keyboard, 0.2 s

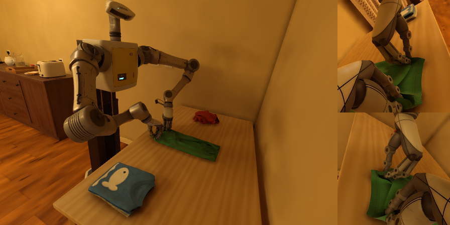R -51 529 850, 1 100 2, 86 -2 52, 0, tips 18 46 132, 24 59 136, 6 59 134, -11 54 131. L 15 528 954, -1 100 -2, -9 2 100, 0, tips 18 -45 133, 27 -59 135, 7 -61 135, -12 -56 131. Base. Camera 1313, 3 39 92, 100 -8 0

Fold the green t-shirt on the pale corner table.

R> d6 r12 s3 q1 j1 index 0 -1 0 L> d6 r12 s4 i1 e1 j1 ring 0 1 -1
